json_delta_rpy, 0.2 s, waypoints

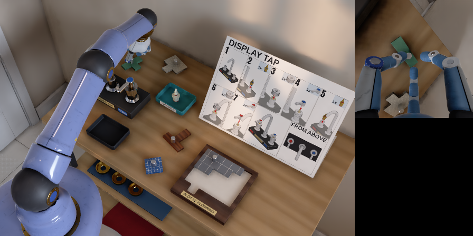R 721 199 56, 15 40 -90, 97 13 22, 30, tips 0 -23 146, 19 11 146, -20 11 147. Base. Camera -199 -572 1212, 51 32 -79, 53 -85 0

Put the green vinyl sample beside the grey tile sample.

{"arm": {"position": {"x": -1.4, "y": 0.4, "z": -1.5}, "rotation": {"roll": -0.1, "pitch": 0.0, "yaw": -0.2}, "thumb": {"thumb_x": 0.0, "thumb_y": -0.1, "thumb_z": 0.0}, "index": {"index_x": 0.1, "index_y": 0.0, "index_z": 0.0}, "middle": {"middle_x": -0.7, "middle_y": 0.6, "middle_z": 0.0}}, "base": {"forward": 0.2, "left": -0.3, "turn_left": 0.0}}
